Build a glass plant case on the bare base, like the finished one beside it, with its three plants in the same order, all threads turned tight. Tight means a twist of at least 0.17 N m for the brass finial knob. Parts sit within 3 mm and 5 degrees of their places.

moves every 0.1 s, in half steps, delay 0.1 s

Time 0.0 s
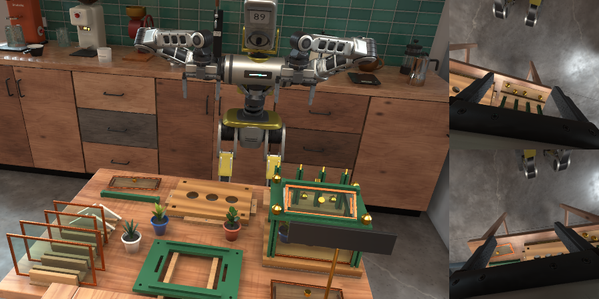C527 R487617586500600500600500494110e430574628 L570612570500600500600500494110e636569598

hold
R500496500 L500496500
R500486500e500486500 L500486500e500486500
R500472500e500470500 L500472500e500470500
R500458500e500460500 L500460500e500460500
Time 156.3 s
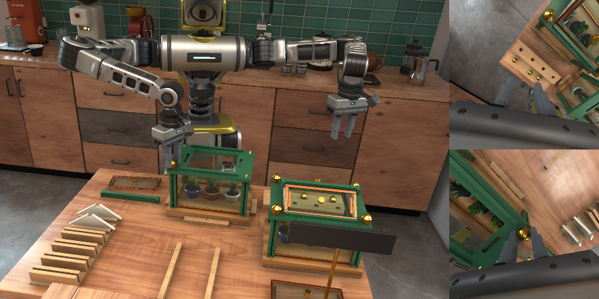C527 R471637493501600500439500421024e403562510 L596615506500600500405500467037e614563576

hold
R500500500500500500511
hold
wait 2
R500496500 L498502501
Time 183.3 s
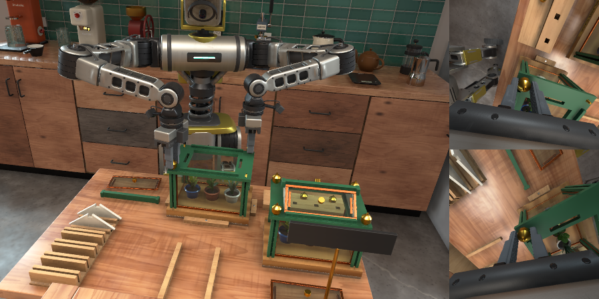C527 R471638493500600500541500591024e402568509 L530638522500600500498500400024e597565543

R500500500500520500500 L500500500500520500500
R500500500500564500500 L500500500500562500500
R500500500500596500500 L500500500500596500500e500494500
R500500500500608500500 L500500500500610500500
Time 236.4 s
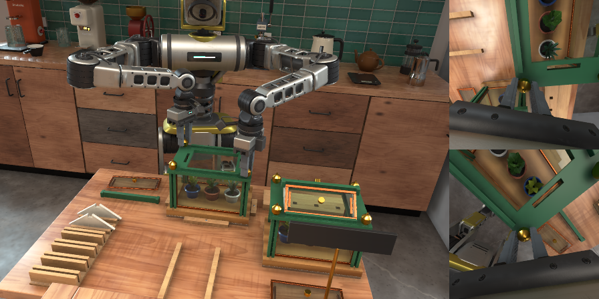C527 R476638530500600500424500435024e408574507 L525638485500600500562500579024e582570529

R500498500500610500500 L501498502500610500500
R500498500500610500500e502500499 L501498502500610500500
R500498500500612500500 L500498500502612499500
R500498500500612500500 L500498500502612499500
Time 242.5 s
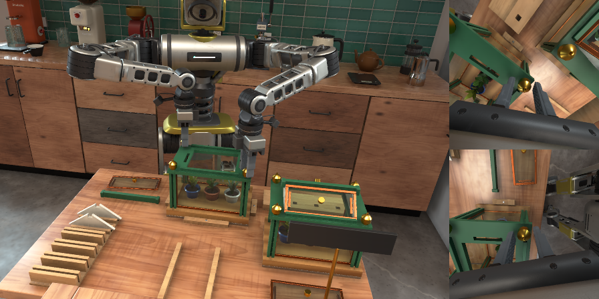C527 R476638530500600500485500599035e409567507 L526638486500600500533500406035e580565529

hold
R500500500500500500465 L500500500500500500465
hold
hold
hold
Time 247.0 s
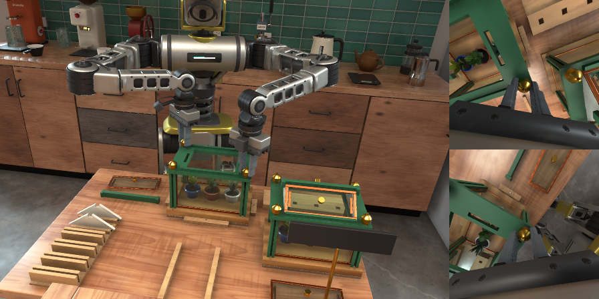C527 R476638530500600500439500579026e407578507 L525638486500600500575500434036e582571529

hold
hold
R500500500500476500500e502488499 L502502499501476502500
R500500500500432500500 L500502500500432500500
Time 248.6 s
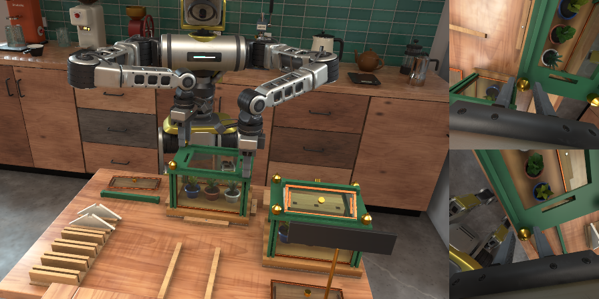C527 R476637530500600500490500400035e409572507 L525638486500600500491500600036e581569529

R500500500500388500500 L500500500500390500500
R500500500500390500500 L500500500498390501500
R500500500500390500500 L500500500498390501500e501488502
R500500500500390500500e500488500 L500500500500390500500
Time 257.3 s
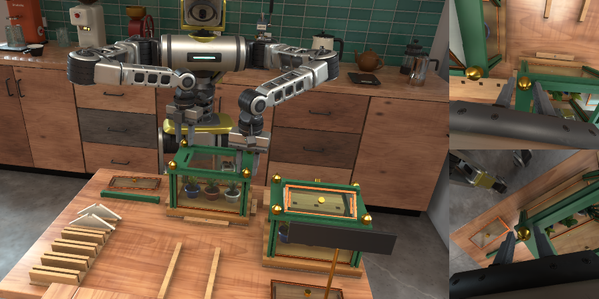C527 R476638530500600500597500477035e409571507 L526638486500600500400500507035e581567529

R500500500500394500500 L500500500500392500500
R500500500500394500500 L500500500500392500500
R500502500501392502500 L500500500500394500500
R500500500501392502500 L499500498500394500500
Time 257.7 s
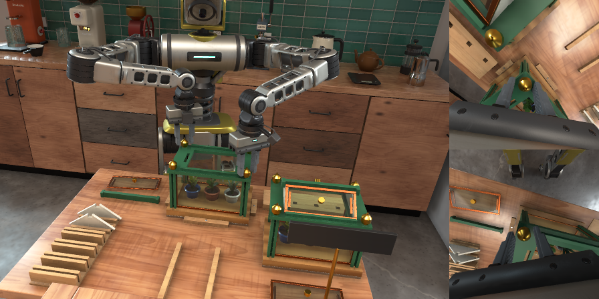C527 R476638530500600500578500562035e409569507 L526638486500600500432500427035e581566529

R500500500500392500500 L500500500500394500500
R500500500500392500500e500490500 L500500500500418500500
R500500500500394500500 L500500500500460500500
R500500500500418500500 L500500500
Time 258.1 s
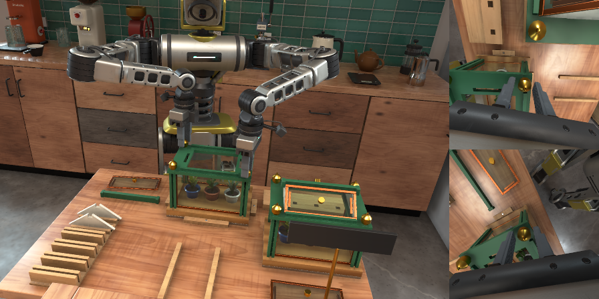C527 R476638530500600500512500599035e409568507 L526638486500600500474500404035e581566529

R500498500500458500500
L500500500500500500500
L500500500
hold
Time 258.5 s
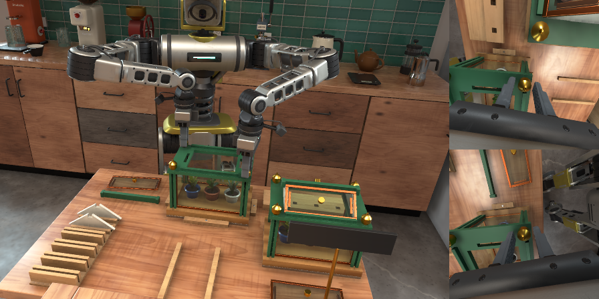C527 R476638530500600500502500600035e409568507 L526638486500600500474500404035e581566529

R500500500500502500465 L500500500500500500465
hold
R500500500500500500500
hold
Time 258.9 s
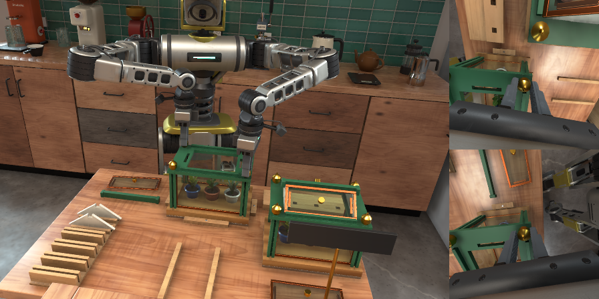C527 R476638530500600500502500600024e409568507 L526638486500600500474500404024e581566529

R500500500500524500500 L500500500500524500500
R500500500500566500500 L500500500500566500500e497496499
R500500500500596500500 L500500500500596500500
R500500500500606500500e500502500 L500500500500606500500
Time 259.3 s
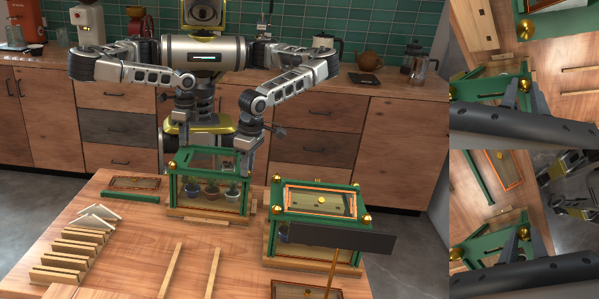C527 R476638530500600500551500586024e409569507 L526638485500600500429500429024e581566529

R500500500500608500500 L500500500500606500500
R500500500500608500500 L501500502500606500500
R500500500500608500500 L501500502500606500500
R500500500500606500500e496502499 L501500502500606500500
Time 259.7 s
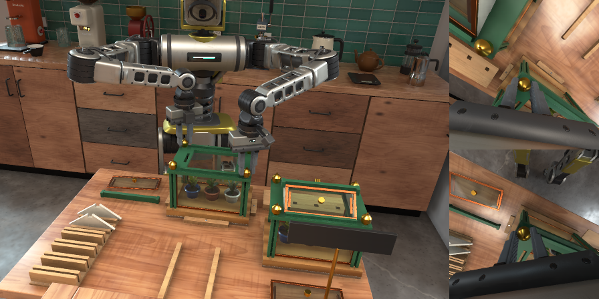C527 R476638530500600500595500532024e409570507 L526638485500600500400500491024e581567529

R500500500500606500500 L501500502500606500500
R500500500500608500500 L500500500500608500500
R500500500500608500500 L500500500500608500500
R500500500500608500500e500500500 L500500500500606500500
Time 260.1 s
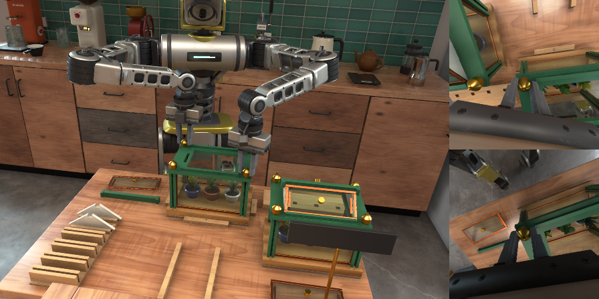C527 R476638530500600500589500455024e409571507 L526638486500600499424500565024e581569529

R500500500500608500500 L500500500500606500500
R500500500500608500500 L500498500500606500500
R500500500500606500500 L500498500502606499500
R500500500500606500500 L501498502502608499500e497498499
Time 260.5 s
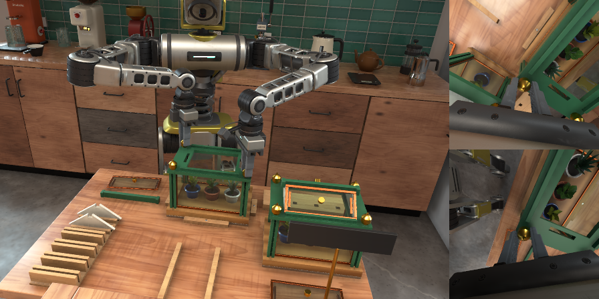C527 R476638530500600500530500405024e408572507 L525638486500600500492500600024e582570529

R500500500500608500500e500500500 L501498502500608500500
R500500500500608500500 L503498501500608500500
R500500500500608500500 L502498499500608500500
R500500500500608500500 L500500500502610499500
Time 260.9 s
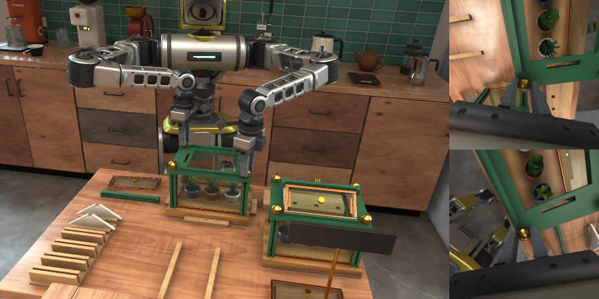C527 R476638530500600500452500412024e408573507 L526638485500600500565500576025e582570529

R500500500500608500500 L499500503500610500500
R500500500500608500500e500504500 L499500503500608500500
R500500500500608500500 L501500502500608500500
R500500500500610500500 L501500502500610500500
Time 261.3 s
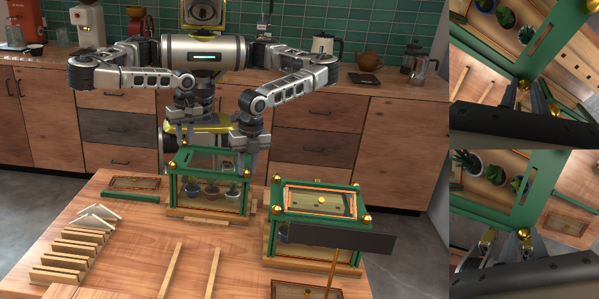C527 R476638530500600500404500472024e408575507 L525638486500600500600500507025e582571529

R500500500500610500500 L502500499500598500500
R500500500500610500500e500504500 L500500500499578498500e497492499
R500500500500598500500 L500500500499562498500
R500500500500578500500 L500500500500556500500
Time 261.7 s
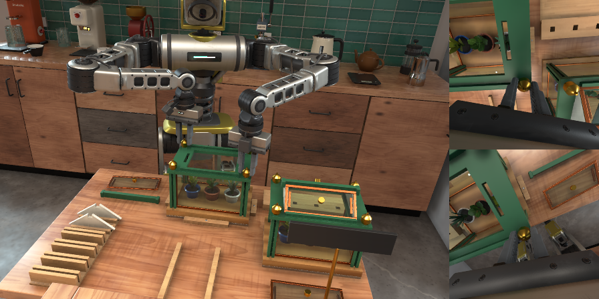C527 R476638530500600500412500547024e408577507 L526638486500600500586500450025e582570529

R500500500500564500500 L500500500500544500500
R500500500500558500500 L500500500500522500500
R500500500500544500500 L500500500500508500500
R500500500500524500500
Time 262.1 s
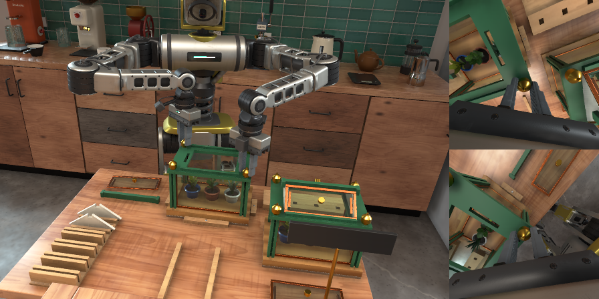C527 R476638530500600500437500578025e408578507 L526638486500600500575500433024e582571529

hold
hold
R500500500500500500511 L500500500500500500511
hold
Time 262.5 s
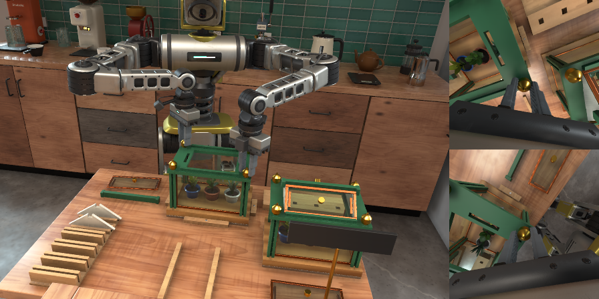C527 R476638530500600500440500580024e408578507 L526638486500600500574500433029e582571529

hold
hold
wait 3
R500500500500492500500 L500500500500492500500
R500500500500454500500 L500500500500454500500
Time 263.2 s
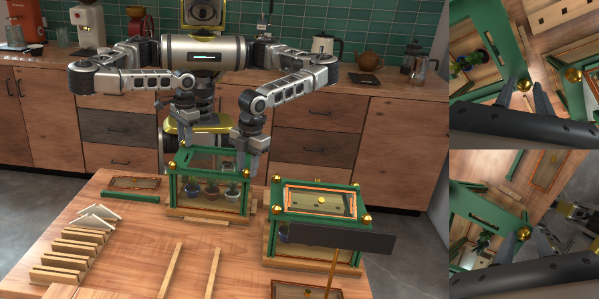C527 R476638530500600500438500578035e408578507 L526638486500600500576500435035e582571529

R500500500500412500500e497488499 L500500500500412500500
R500500500500392500500 L500500500500392500500
R500496500500396500500 L500496500500396500500
R500482500500434500500 L500480500500434500500
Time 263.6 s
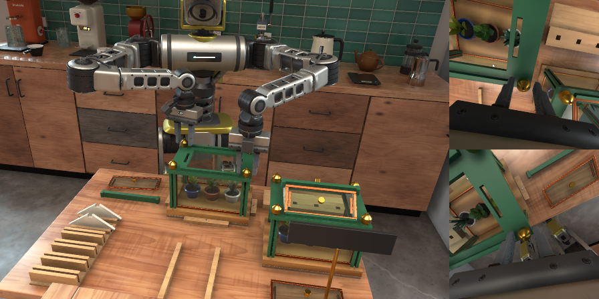C527 R476637530500600500402500519035e408576507 L526638486500600500600500500035e582571529

R500462500500476500500 L500460500500476500500
R497438497500494500500 L504436501500494500500
R491424492500496500500 L511418503500496500500
R479434482500488500500 L531418511500486500500e525454525
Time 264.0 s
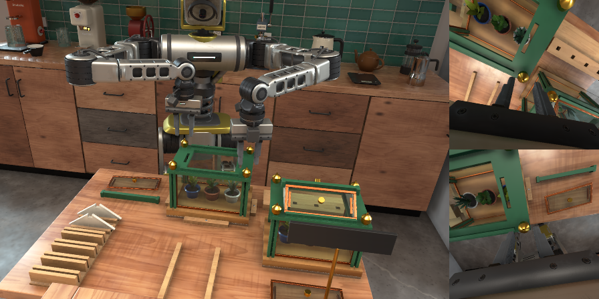C527 R475625529500600500400500507035e406569508 L527625486500600500599500512035e583565531

R468458468500478500500 L553432518500476500500
R456492458501470502500 L570460521500468500500
R450520451501466502500 L579484522500464500500
R447538448500462500500 L582498523502462499500
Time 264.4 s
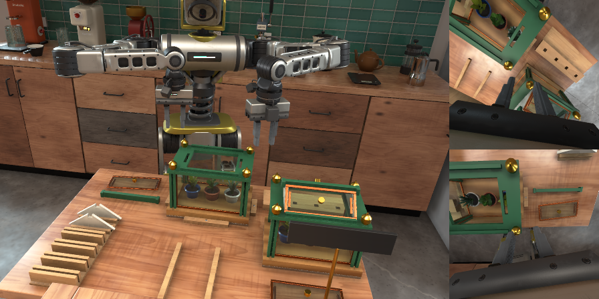C527 R466622521500600500401500486035e395569513 L541615490500600499594500534035e593560540

R446542446500462500500 L582500525500462500500
R447542448500462500500e451516535 L582500525500462500500
R449542448498462501500 L584500525500462500500
R449542448498462501500 L584502525502462499500
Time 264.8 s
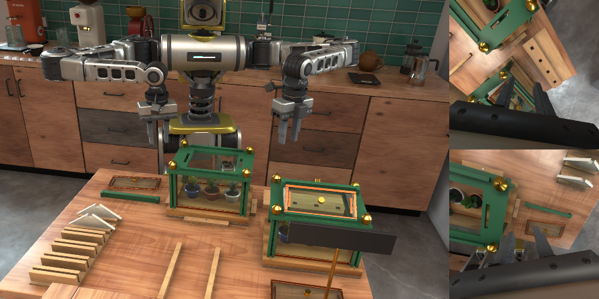C527 R455631509500600500409500459035e384574521 L559615495500600499580501560035e604562552

R447542448500462500500 L582502525502462499500
R447540448500462500500 L582500523500462500500
R447540448498462501500 L582500525500462500500
R449542448498462501500 L582500525500462500500e523506556
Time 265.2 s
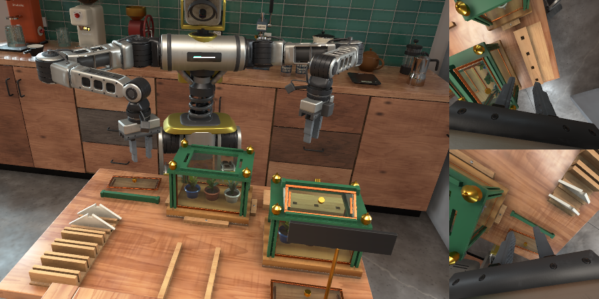C527 R442641497500600500426500433035e377577527 L579615501500600500557500582035e611565564

R447542448500462500500 L580500524500464500500e517502551
R446542446500462500500 L572500520500466500500
R447540448500462500500e492506509 L563500517502470499500
R449540448497460499500e499500503 L546500512501480497500
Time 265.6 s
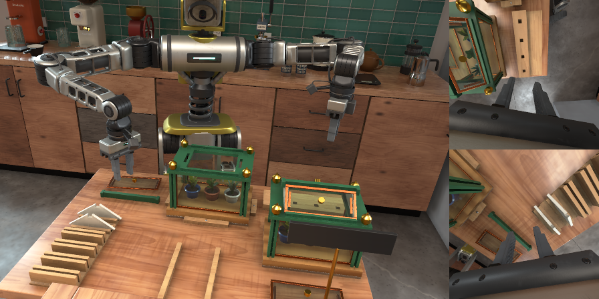C527 R432649487500600501445501417035e375580529 L593615505499600500538500593035e614566574

R449542448497462499500e499506503 L528500509499488498500
R447542448498462501500 L512500504500494500500
R449540449500462500500
R455536454500466500500 L500500500
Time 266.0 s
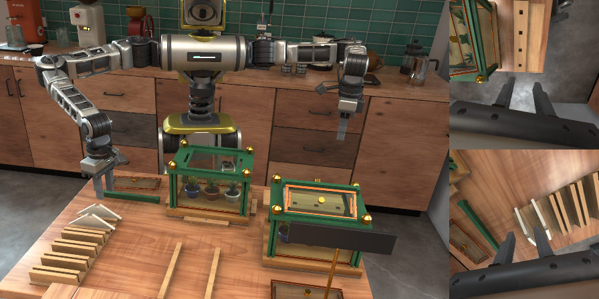C527 R420658476501600500470500405035e376582529 L597615506500600500532500595035e615566576

R461530460498472501500
R472520472498480501500
R482514483498486501500
R491506492
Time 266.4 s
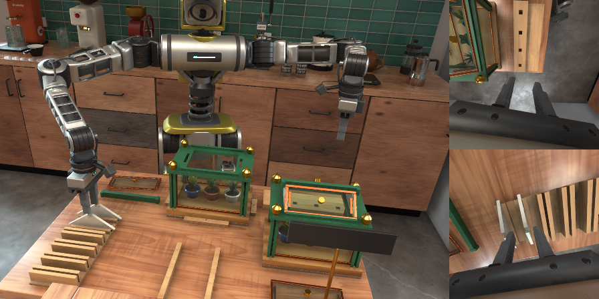C527 R414664469501600500487500401035e378584527 L597615506500600500532500595035e615566576

R497502497500498500500
hold
hold
R503512501501500502493
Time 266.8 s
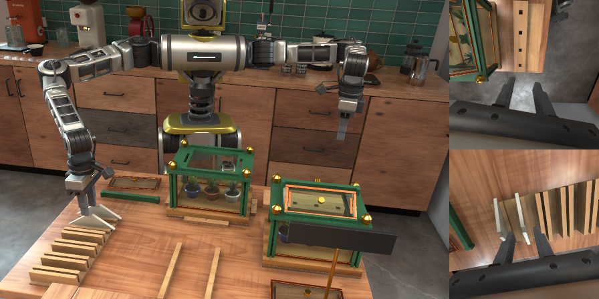C527 R413664469501600500487500401035e378584527 L597615506500600500532500595035e615566576

R503526501
R501538502
R501542502500502500500
R500536500
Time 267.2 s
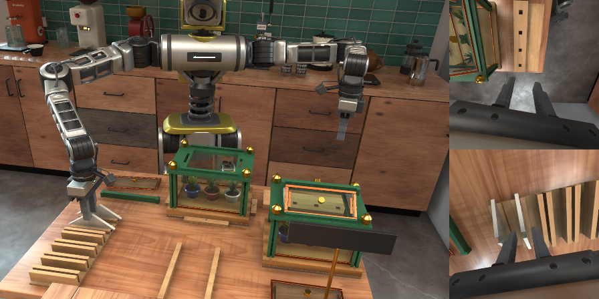C527 R414672469500600500486500401028e380587526 L596615506500600500532500595035e615566576

R500524500
R500510500
hold
hold
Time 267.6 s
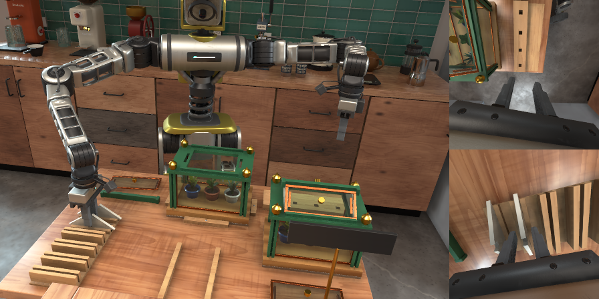C527 R414674469500600500486500401028e381588525 L596615506500600500532500595035e615566576

R500500500500500500472
hold
hold
R500500500
